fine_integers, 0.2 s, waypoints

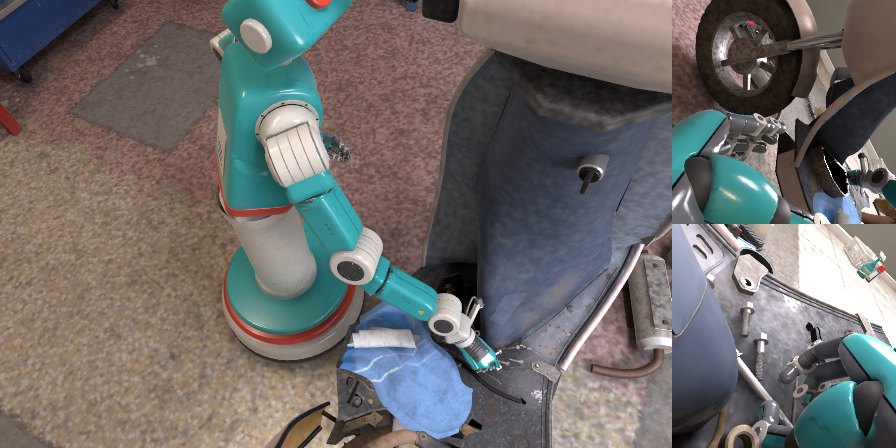R 352 -416 321, 24 4 -97, 37 -93 5, 6, tips 11 20 72, 11 43 73, 4 29 49, -6 26 43, -14 26 39. L 192 90 475, 10 -98 17, -90 -2 44, 63, tips 10 8 81, 14 -69 82, 3 -70 83, -8 -70 80, -19 -69 68. Camera 71 -689 1342, 7 56 -83, 96 -28 -11
35169,-41608,32063,30580,5898,3776,643,1106,1957,7217,1125,4323,7267,394,2858,4868,-626,2647,4332,-1423,2560,3891,19166,9049,47537,12893,-7112,10016,6340,994,757,8135,1394,-6941,8211,260,-6972,8270,-830,-7023,8022,-1857,-6865,6761

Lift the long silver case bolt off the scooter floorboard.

35217,-41636,31552,30607,5906,3459,657,1111,1939,7225,1078,4325,7263,390,2866,4870,-703,2656,4318,-1400,2562,3842,19176,9028,47539,12887,-7119,10023,6340,993,756,8135,1394,-6941,8211,260,-6972,8270,-831,-7023,8021,-1857,-6864,6761
